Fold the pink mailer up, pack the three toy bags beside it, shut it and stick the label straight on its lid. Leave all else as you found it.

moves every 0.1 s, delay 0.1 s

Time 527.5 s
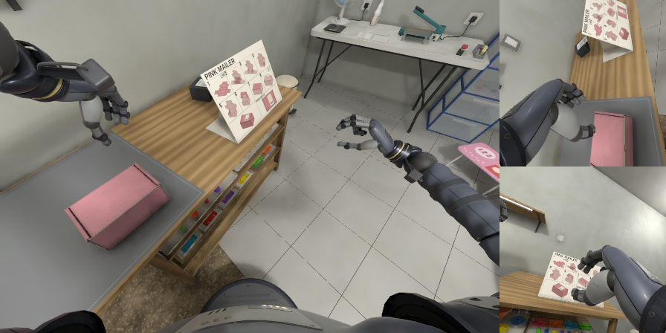C552 R572598358417541538476413543039t515520625i524574625m506574625r490541566l479539559e628590251 L429563325483599500496499400051t515486624i521420625m504420625r488420621l472418609e371547273 E497552

L500500500501501500500 B500500416
B500500419
B500500422
B500500426
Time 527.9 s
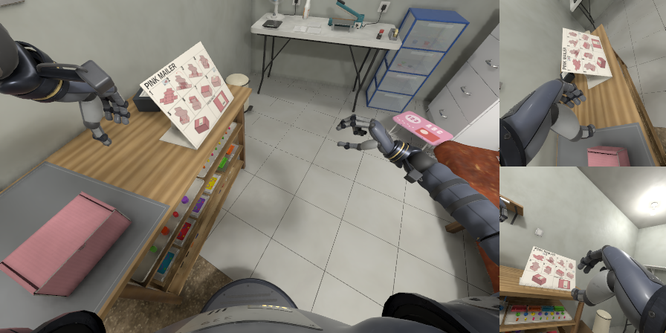C552 R572598358417541538476413543039t515520625i524574625m506574625r490541566l479539559e626590255 L429563325483599501495500400051t515486624i521420625m504420625r488420621l472418609e369547268 E497552

B500500429
B500500434
R499499500 B500500439
L499499499500499500500 B500500445
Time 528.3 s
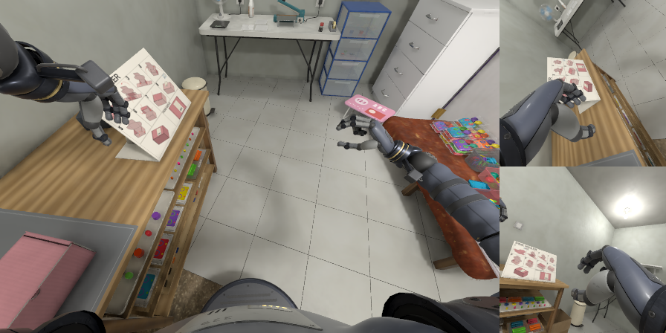C552 R572598358417541538476413543039t515520625i524574625m506574625r490541566l479539559e627590252 L429563325483599501495500400051t515486624i521420625m504420625r488420621l472418609e370547271 E497552

R499500500 B500500451
R499500500 B500500457
B500500463
B500500470
